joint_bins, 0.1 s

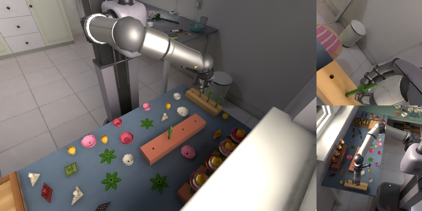R joints 106 9 60 89 -46 -32 -39, 434 163 87, 0 0 -100, -6 100 0, 11, tips 13 27 105, 20 52 105, 5 50 106, -8 34 56. Torso joints 704. Base. Camera 723 -423 549, -51 50 -70, 66 75 6

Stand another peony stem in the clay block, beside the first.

129 128 128 129 128 128 128 0 128 125 128 128 127 128 128 131 128 128 128 128 128 128 128 128
